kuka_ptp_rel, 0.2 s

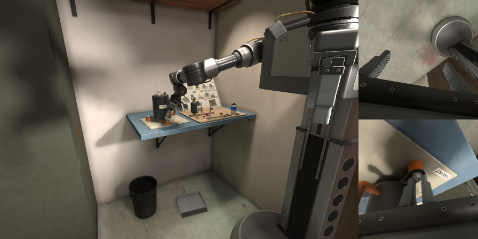R joints 74 -6 94 95 71 -40 -147, 530 -544 55, 42 -19 -89, 42 91 0, 13. L joints 135 44 -126 133 -67 22 -53, 401 299 283, 0 0 -100, -73 -69 0, 110. Torso joints 796. Base. Camera 716 525 356, -24 -93 -28, -97 25 -3

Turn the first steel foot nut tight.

R: PTP_REL {A1 -0.10, A2 -0.09, A3 -0.07, A4 -0.05, A5 -0.14, A6 0.02, A7 -0.22}
R: GRIP(0.0)
L: PTP_REL {A1 0.03, A2 -0.14, A3 0.08, A4 0.09, A5 0.04, A6 0.03, A7 0.23}
